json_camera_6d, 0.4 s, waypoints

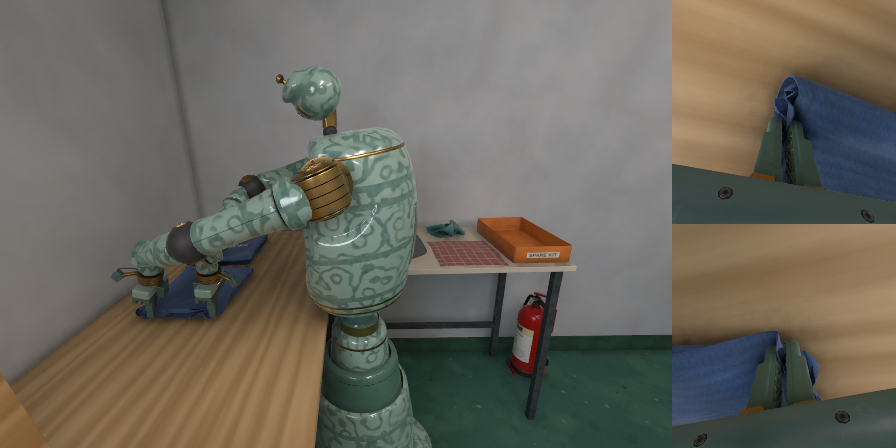R -375 268 977, -7 90 43, -3 43 -90, 6. L -566 271 981, -20 89 42, 3 -42 91, 6. Base. Camera 1357, -4 -95 -31
{"right": {"position": [-0.375, 0.268, 0.977], "rotation": [0.997, 0.076, -0.001, -0.034, 0.430, -0.902], "gripper": 0.006}, "left": {"position": [-0.566, 0.271, 0.981], "rotation": [-0.980, -0.191, -0.061, 0.025, -0.420, 0.907], "gripper": 0.006}, "base": [0.000, 0.000, 0.000]}

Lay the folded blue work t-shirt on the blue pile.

{"right": {"position": [-0.377, 0.236, 0.970], "rotation": [0.997, 0.081, -0.002, -0.035, 0.411, -0.911], "gripper": 0.007}, "left": {"position": [-0.567, 0.240, 0.974], "rotation": [-0.978, -0.197, -0.063, 0.027, -0.422, 0.906], "gripper": 0.000}, "base": [0.000, 0.000, 0.000]}
